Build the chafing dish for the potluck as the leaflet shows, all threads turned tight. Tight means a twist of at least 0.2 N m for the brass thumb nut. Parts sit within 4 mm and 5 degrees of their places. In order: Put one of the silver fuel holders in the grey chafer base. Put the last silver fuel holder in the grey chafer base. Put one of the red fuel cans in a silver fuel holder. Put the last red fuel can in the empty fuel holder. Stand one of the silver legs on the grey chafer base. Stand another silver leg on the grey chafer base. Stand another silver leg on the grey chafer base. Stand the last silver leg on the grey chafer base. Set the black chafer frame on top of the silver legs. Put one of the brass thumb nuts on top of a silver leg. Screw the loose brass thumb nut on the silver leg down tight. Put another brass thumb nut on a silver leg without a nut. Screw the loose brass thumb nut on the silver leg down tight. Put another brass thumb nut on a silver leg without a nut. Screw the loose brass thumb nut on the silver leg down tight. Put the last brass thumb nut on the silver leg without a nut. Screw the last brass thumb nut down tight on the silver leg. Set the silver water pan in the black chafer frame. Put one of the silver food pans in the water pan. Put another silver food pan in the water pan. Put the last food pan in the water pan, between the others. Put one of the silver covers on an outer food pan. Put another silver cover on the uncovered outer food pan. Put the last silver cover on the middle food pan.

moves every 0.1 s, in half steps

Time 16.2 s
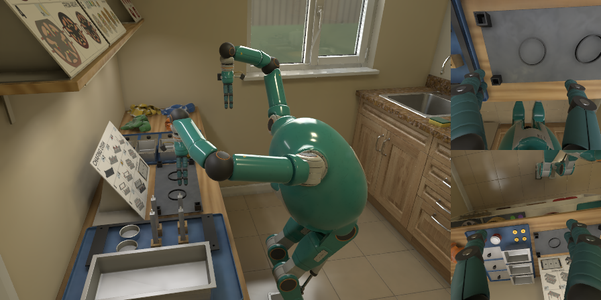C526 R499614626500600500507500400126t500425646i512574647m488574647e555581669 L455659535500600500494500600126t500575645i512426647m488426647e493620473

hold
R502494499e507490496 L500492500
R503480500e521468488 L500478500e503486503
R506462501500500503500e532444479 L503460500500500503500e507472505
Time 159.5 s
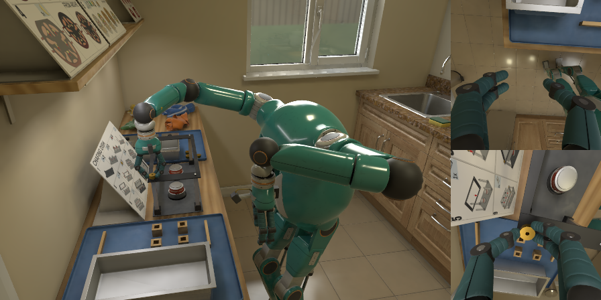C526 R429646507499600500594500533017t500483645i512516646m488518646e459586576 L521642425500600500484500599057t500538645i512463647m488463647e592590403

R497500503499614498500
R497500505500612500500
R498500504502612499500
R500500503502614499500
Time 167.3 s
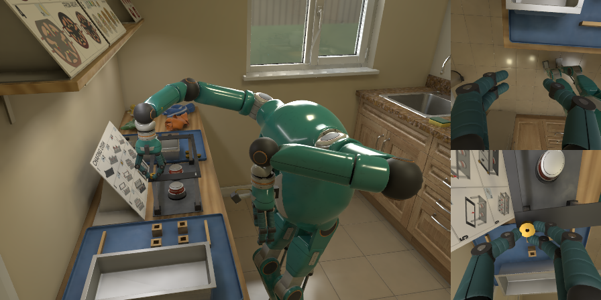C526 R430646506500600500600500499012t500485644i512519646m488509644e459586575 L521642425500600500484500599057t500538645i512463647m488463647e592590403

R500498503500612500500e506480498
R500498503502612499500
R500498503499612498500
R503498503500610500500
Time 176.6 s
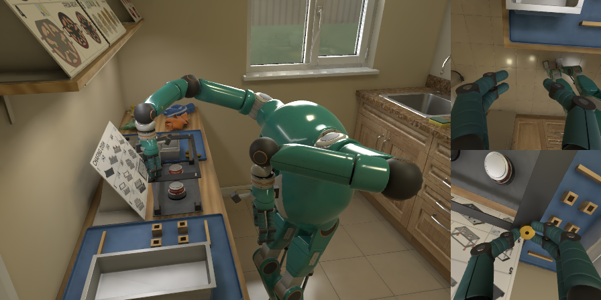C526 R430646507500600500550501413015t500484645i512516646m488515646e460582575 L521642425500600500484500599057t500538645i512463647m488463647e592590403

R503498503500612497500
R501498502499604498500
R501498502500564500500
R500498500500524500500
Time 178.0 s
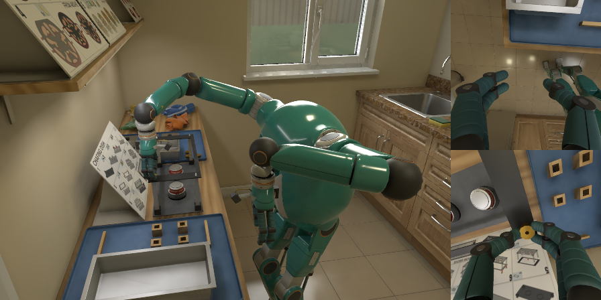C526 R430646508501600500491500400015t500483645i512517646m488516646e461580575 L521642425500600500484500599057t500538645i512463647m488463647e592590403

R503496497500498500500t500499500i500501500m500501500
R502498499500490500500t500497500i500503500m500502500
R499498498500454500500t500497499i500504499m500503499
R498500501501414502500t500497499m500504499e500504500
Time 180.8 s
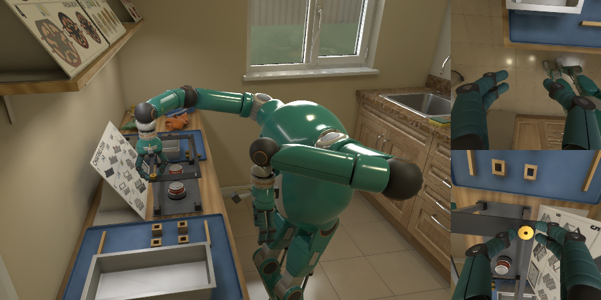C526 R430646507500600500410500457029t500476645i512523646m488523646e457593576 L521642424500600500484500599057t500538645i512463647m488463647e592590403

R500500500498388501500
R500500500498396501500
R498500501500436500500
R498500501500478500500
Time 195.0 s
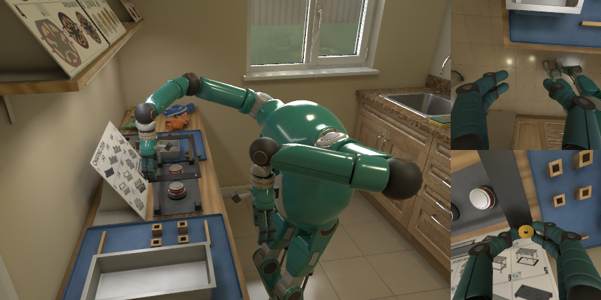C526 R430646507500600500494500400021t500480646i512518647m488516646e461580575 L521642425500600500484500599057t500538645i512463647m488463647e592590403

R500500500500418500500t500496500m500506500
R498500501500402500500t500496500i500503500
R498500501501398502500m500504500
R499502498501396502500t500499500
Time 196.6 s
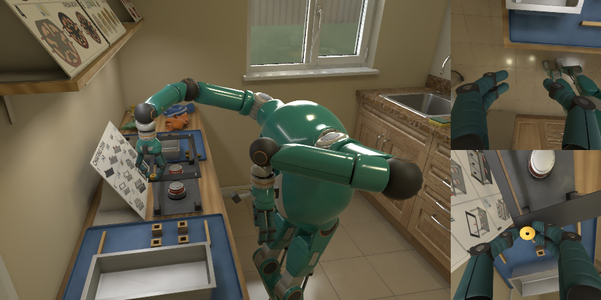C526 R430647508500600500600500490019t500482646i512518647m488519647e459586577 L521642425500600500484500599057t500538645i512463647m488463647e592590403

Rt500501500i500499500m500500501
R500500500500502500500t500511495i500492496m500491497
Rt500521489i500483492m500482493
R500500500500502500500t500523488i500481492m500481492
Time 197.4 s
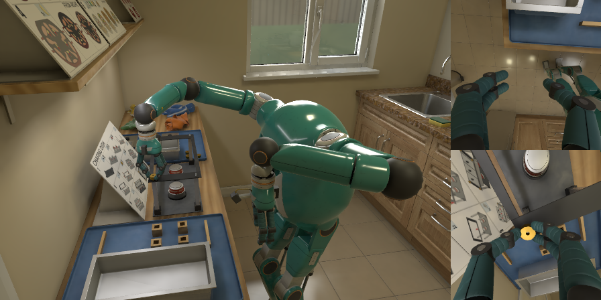C526 R430647508500600500597500477015t500485645i512516646m488518646e459585576 L521642425500600500484500599057t500538645i512463647m488463647e592590403

R500498500500534500500t500527485i500477490m500477490
R501498502500534500500
R501498502500534500500
R500498500500534500500
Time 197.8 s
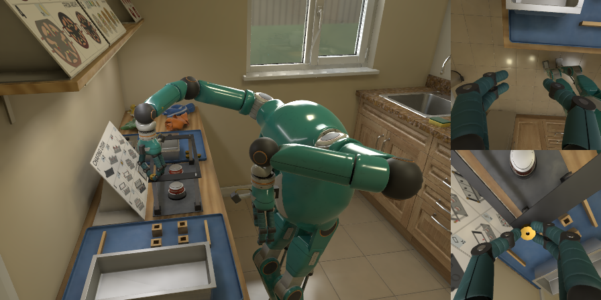C526 R430647508500600500588500453015t500485645i512516646m488518646e460584577 L521642425500600500484500599057t500538645i512463647m488463647e592590403

R500498500500534500500
R500498500500536500500
R498498501500536500500
R498498501500536500500
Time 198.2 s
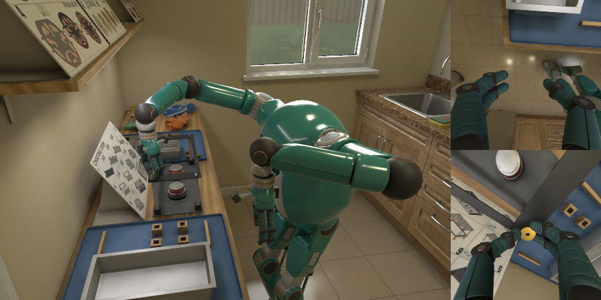C526 R430647508500600500573500432014t500485644i512514646m488518646e460584577 L521642425500600500484500599057t500538645i512463647m488463647e592590403

R498498501500534500500i500480491
R497498500500534500500
R497498500500534500500i500482492m500475490
R499498498500526500500
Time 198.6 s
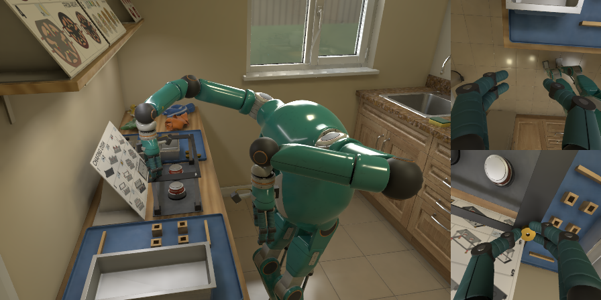C526 R430647508500600500555500416014t500485644i512513645m488519646e460583577 L521642425500600500484500599057t500538645i512463647m488463647e592590403

R497498500500518500500
R497498500500514500500
R497498500500512500500
R497498500500512500500t500526486m500474488
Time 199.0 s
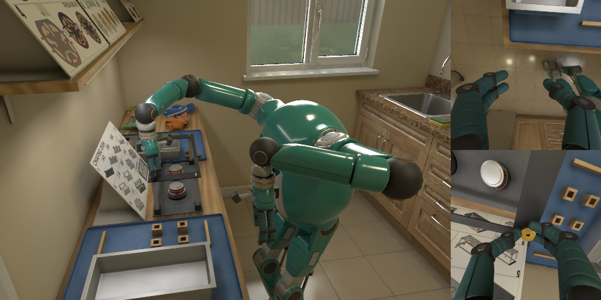C526 R430647508500600500546500411013t500485644i512513645m488519646e460582577 L521642425500600500484500599057t500538645i512463647m488463647e592590403

R497498500500512500500
hold
hold
R497498500501514502500
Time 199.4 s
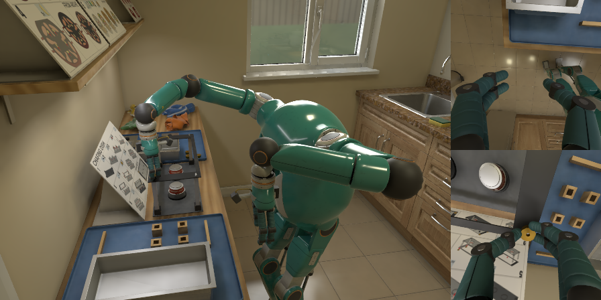C526 R430647508501600500542500409013t500485644i512513645m488519646e460582576 L521642425500600500484500599057t500538645i512463647m488463647e592590403

R497498500501524502500
R497498500500528500500
R497498500500528500500
R496498501500518500500
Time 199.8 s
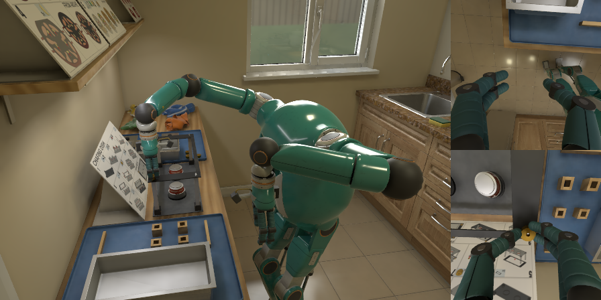C526 R431647508500600500524500403013t500485644i512512645m488519646e461582576 L521642425500600500484500599057t500538645i512463647m488463647e592590403

hold
hold
R500500500500500500500
hold
hold
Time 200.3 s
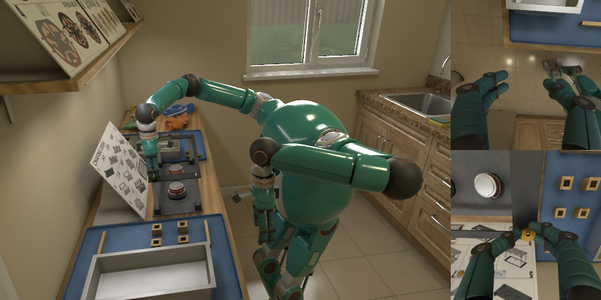C526 R431647508500600500524500403013t500485644i512512645m488519646e461581576 L521642425500600500484500599057t500538645i512463647m488463647e592590403

hold
R500500500500500500500
hold
hold
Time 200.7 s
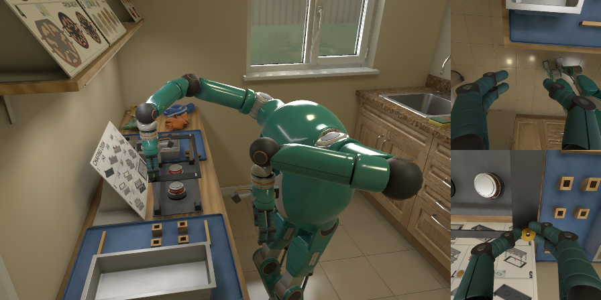C526 R431647508500600500524500403013t500485644i512512645m488519646e461581577 L521642425500600500484500599057t500538645i512463647m488463647e592590403

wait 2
R497500500t500514494i500492497m500486495
R494498499500504500500t500501500i500499500m500499500
R493498501t500498500i500501500m500501500
Rt500497500i500502500m500502500
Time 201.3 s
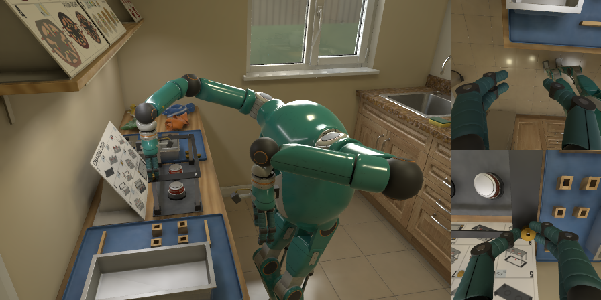C526 R431647508501600500523500403017t500483645i512514646m488521647e461582576 L521642425500600500484500599057t500538645i512463647m488463647e592590403

Rt500497499i500504499m500503499
Rt500495500i500508500m500504500
Rt500495501i500510501m500504500
Rt500495501i500509501m500501500
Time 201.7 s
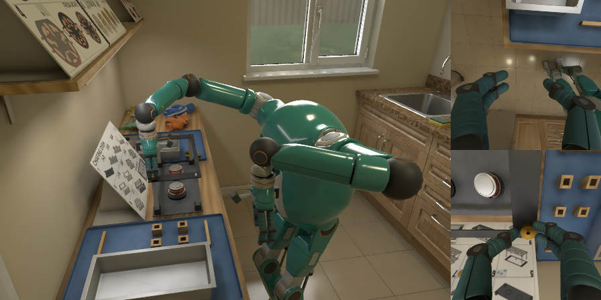C526 R430646508500600500523500403027t500479645i512521646m488524647e461581576 L521642425500600500484500599057t500538645i512463647m488463647e592590403

R500500500i500506500m500499500
Ri500501500
R500490500i500499500
R500478500
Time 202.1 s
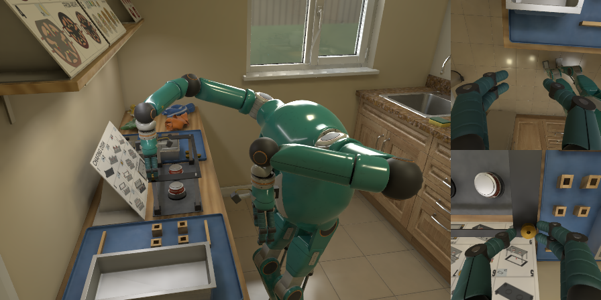C526 R430646508500600500523500403031t500476645i512525646m488524647e461581576 L521642425500600500484500599057t500538645i512463647m488463647e592590403

R500464500
R500456500i500499500
R500458500
R503468500
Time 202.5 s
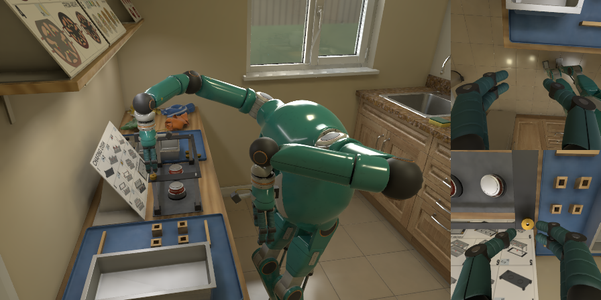C526 R430637508500600500523500403031t500476645i512524646m488524647e462578576 L521642425500600500484500599057t500538645i512463647m488463647e592590403

R503480500
R500490500
hold
hold
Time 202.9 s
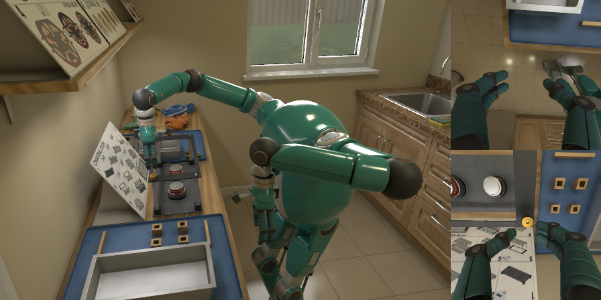C526 R430635508500600500523500403031t500476645i512524646m488524647e463577576 L521642425500600500484500599057t500538645i512463647m488463647e592590403

B500498495
B498494482
B497488464
B495483449
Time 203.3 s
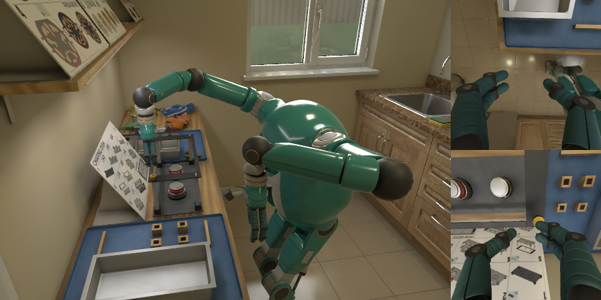C526 R429635518500600500518500402031t500476645i512524646m488524647e464577584 L515642429500600500489500599057t500538645i512463647m488463647e585590404

B494481440
B494481440
B495483447
B497487461
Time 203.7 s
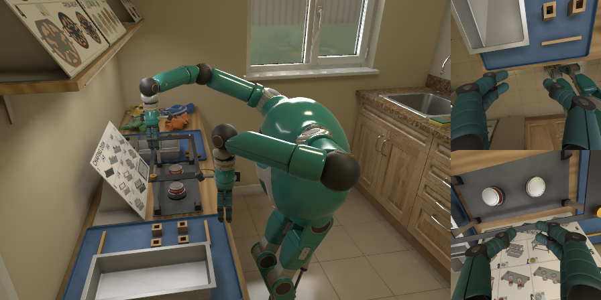C526 R426635552500600500500500400031t500476645i512524646m488524647e473577610 L495642450500600499506501600057t500538645i512463647m488463647e560590412

B498493479
hold
hold
hold
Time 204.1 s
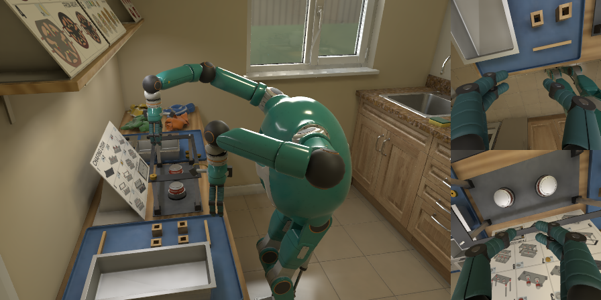C526 R427635559500600500496500400031t500476645i512524646m488524647e476577615 L492642454500600500510501599057t500538645i512463647m488463647e555590414

hold
hold
hold
hold
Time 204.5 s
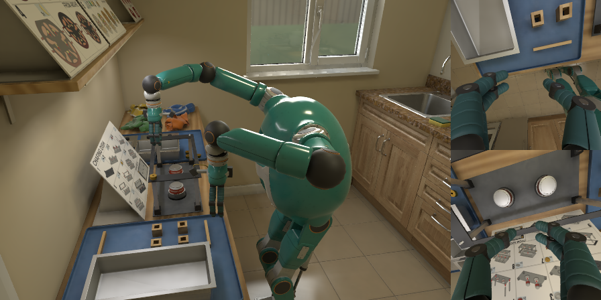C526 R426635559500600500496500400031t500476645i512524646m488524647e475577615 L492642454500600500510500599057t500538645i512463647m488463647e555590414

R501500502500498500500m500499500
R504500515500486500500t500502500i500498500m500498500
R506500529500470500500t500509497i500493498m500493498
R511500545500454500500t500503500i500498500m500498500
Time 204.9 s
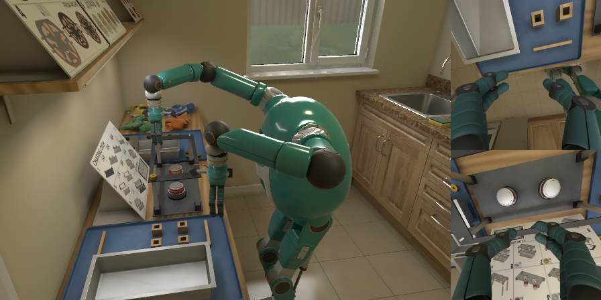C526 R427635562500600500508500400027t500478645i512522646m488522646e476577618 L492642454500600500510500599057t500538645i512463647m488463647e555590414

R516500557500442500500t500509497i500493498m500492498
R516500567500434500500t500497502i500501501m500502501
R517500569500430500500m500502501
R517500569500428500500
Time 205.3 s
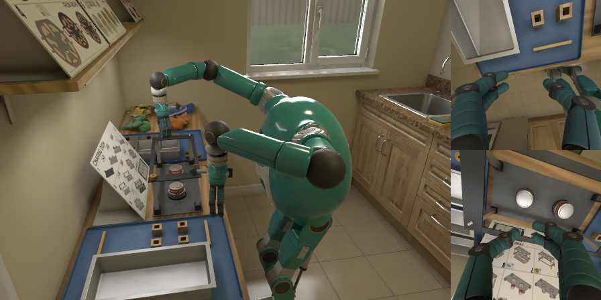C526 R431635575500600500553500415022t500480645i512519646m488519646e479578632 L492642454500600500510500599057t500538645i512463647m488463647e555590414

R517500571500426500500
R517500571500426500500t500499500i500501500
R517500571501426502500
R517500571501426502500
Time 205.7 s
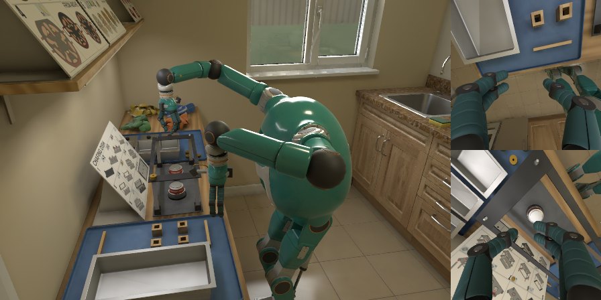C526 R434635591500600500590500456025t500478646i512520646m488521647e484580646 L492642454500600500510500599057t500538645i512463647m488463647e555590414

R519500570500426500500e534504555
R519502570500428500500e536502550
R519500570500428500500
R517498571500426500500
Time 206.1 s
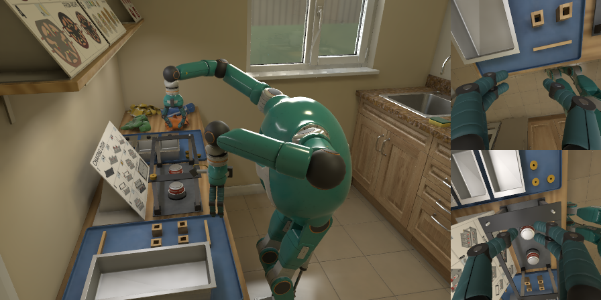C526 R438635606500600500600500509026t500478646i512521646m488521647e492581658 L492642454500600500510500599057t500538645i512463647m488463647e555590414

R517500571503426500500
R517502571501426502500
R519506570500426500500
R519516570502426499500
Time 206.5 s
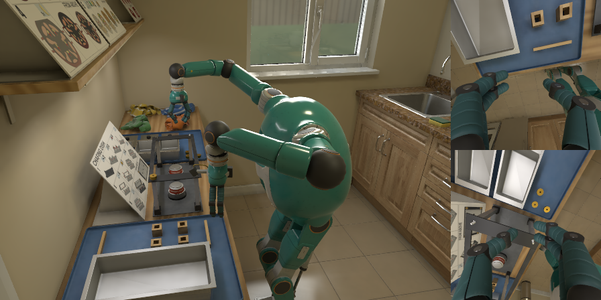C526 R442635622500600500580500560026t500478646i512521646m488521647e501584668 L492642454500600500510500599057t500538645i512463647m488463647e555590414

R516530570500428500500
R514556564500434500500
R514578555501442502500
R510594541501458502500e520516518
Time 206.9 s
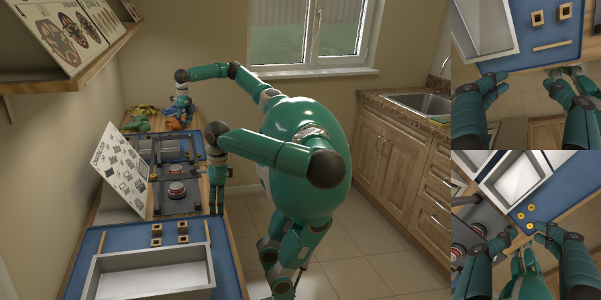C526 R446647636500600500542500591026t500478646i512521646m488521647e509588675 L492642454500600500510500599057t500538645i512463647m488463647e555590414

R505600525500474500500e508516509
R502596512500486500500e494520502
R500588503e489518499
R500572500e487518497
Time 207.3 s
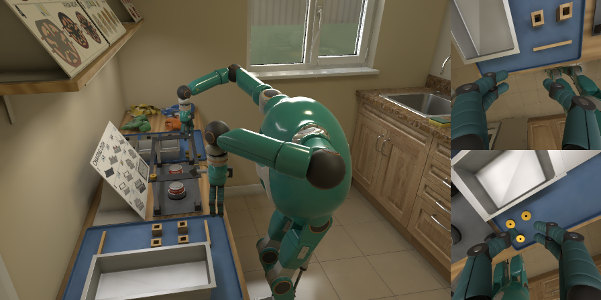C526 R446667639500600500529500596026t500478646i512521646m488521647e509592676 L492642454500600500510500599057t500538645i512463647m488463647e555590414

R500560500
R500546500
R500532500
R500516500
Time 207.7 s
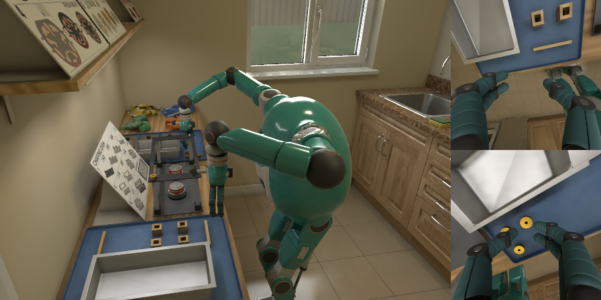C526 R446678639500600500529500596026t500478646i512521646m488521647e507595675 L492642454500600500510500599057t500538645i512463647m488463647e555590414

hold
hold
R496512501
R494524502
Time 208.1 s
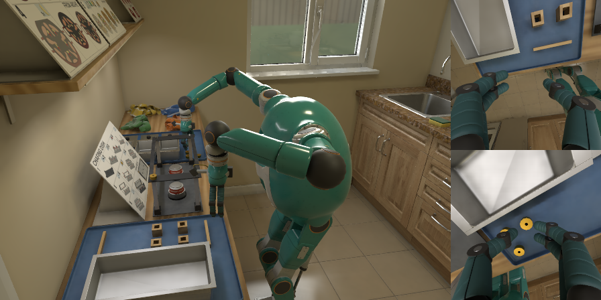C526 R446679639500600500530500596026t500478646i512521646m488521647e507595675 L492642454500600500510500599057t500538645i512463647m488463647e555590414

R494528502
R496526501
R497522500
R500516500
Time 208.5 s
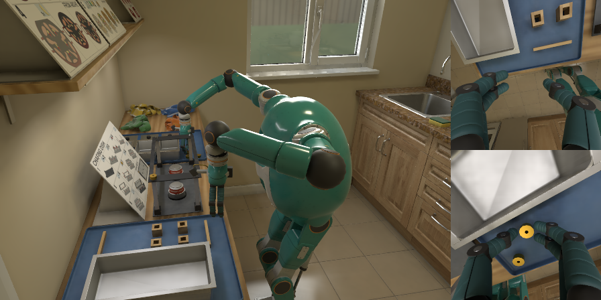C526 R445685639500600500530500596026t500478646i512521646m488521647e505598675 L492642454500600500510500599057t500538645i512463647m488463647e555590414

R500508500
hold
hold
Rt500504500i500496500m500496500
Rt500505500m500495500
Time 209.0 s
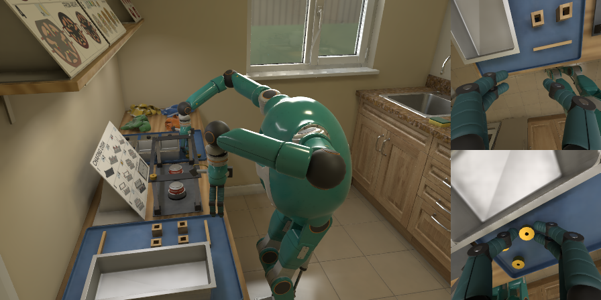C526 R445686639500600500530500596023t500480646i512519646m488520647e504598674 L492642454500600500510500599057t500538645i512463647m488463647e555590414

Rt500505500i500496500m500495500
Rt500500499i500496500m500499500
Rt500504498i500499499m500496498
Rt500508497i500496498m500493497
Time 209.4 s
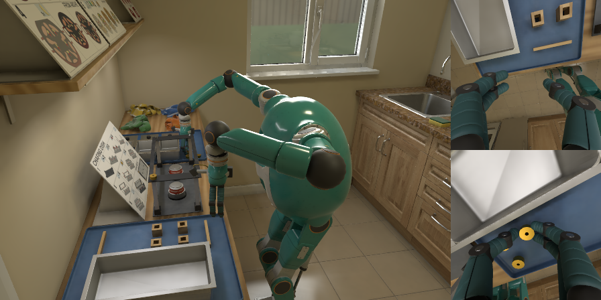C526 R445686639500600500530500596019t500481645i512516646m488518647e504598674 L492642454500600500510500599057t500538645i512463647m488463647e555590414

R500498500t500512496i500494498m500491497
R500484500i500494498
R499464498500498500500m500491497
R495442494500490500500t500508497i500496498m500491497
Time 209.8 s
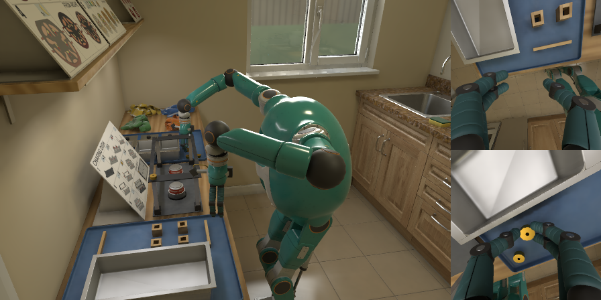C526 R445681639500600500528500596017t500483645i512515646m488518647e505597675 L492642454500600500510500599057t500538645i512463647m488463647e555590414

R489424486500482500500t500506498i500497499m500492497
R480412475500470500500
R471406467500458500500e481474480
R467404463500450500500m500493498
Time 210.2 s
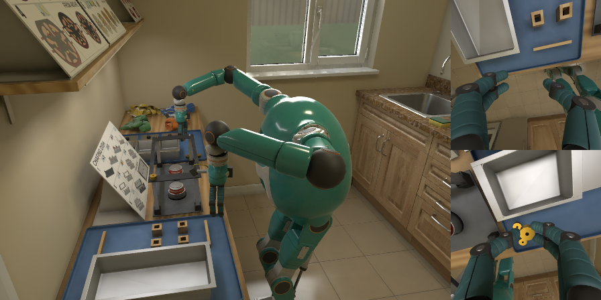C526 R440661634500600500503500600017t500482645i512515646m488518647e504592673 L492642454500600500510500599057t500538645i512463647m488463647e555590414

R465404461500448500500
R466410458502446499500
R460412455500442500500
R457422450500434500500
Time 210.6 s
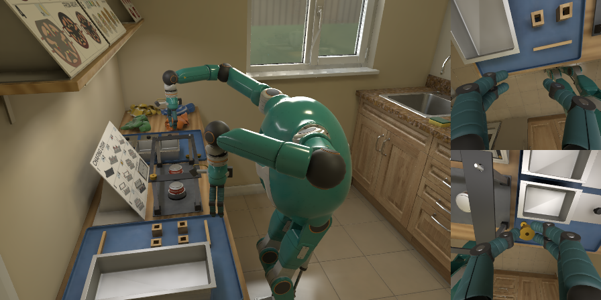C526 R432642624500600500461500592017t500482645i512515646m488518647e496588665 L492642454500600500510500599057t500538645i512463647m488463647e555590414

R455436449500430500500
R453456446501430502500
R453476448501430502500t500507497i500496499m500491497e456492440
R456492453501436502500t500506498i500497499m500492498
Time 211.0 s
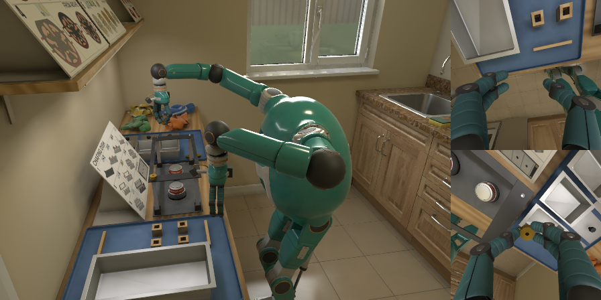C526 R422634613500600500420500560017t500483645i512515646m488518647e486586652 L492642454500600500510500599057t500538645i512463647m488463647e555590414

R463502458500444500500t500507498
R469514466500454500500t500506498
R476526473500464503500
R485530484500478503500
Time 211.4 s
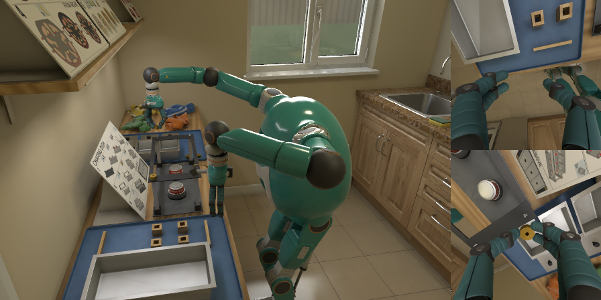C526 R415637606500600500405500532017t500482645i512515646m488518647e480588643 L492642454500600500510500599057t500538645i512463647m488463647e555590414

R493528495500490500500
R499516498
hold
hold
R500500500
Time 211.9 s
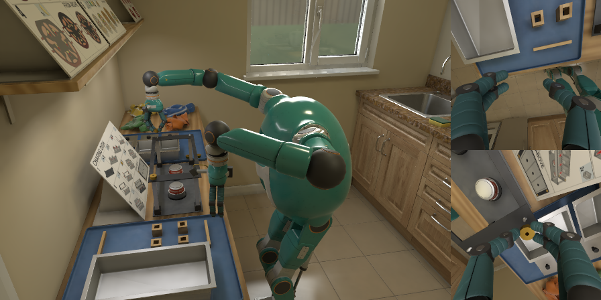C526 R415640605500600500404500530017t500482645i512515646m488518647e479590643 L492642454500600500510500599057t500538645i512463647m488463647e555590414

R500502500
R500504497
R501504494
R501504492501500502500
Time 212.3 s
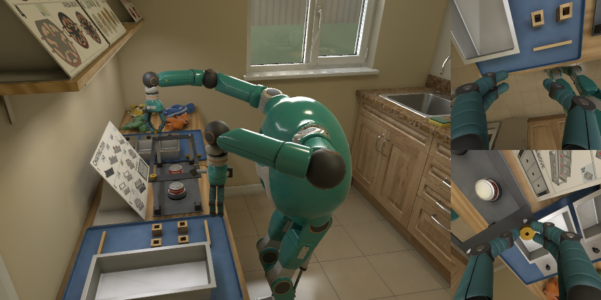C526 R415641604500600500405500530017t500482645i512515646m488518647e479590643 L492642454500600500510500599057t500538645i512463647m488463647e555590414

R501506492
R501506492
R499506493502500499500
R499504493
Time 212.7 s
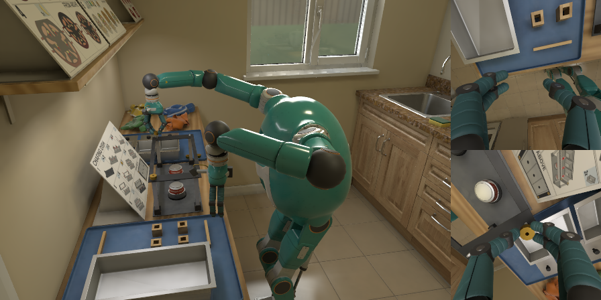C526 R415643603500600501404500530017t500482645i512515646m488518647e478591642 L492642454500600500510500599057t500538645i512463647m488463647e555590414

R499504493
R501506494
R502508499
R500508500
